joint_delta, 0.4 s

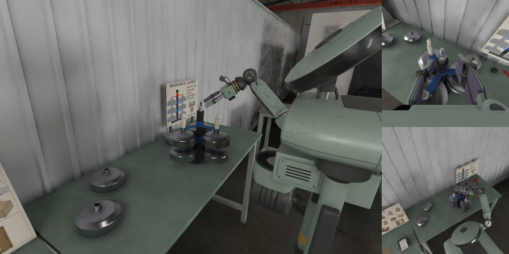R joints 97 96 -51 80 -57 84 -35, 649 -372 317, 73 38 -57, 49 -87 5, 48. Torso joints 601. Base. Camera 164 604 568, 49 -81 -33, -85 -52 2

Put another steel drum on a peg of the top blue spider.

R315668467228484620395501 B500500500
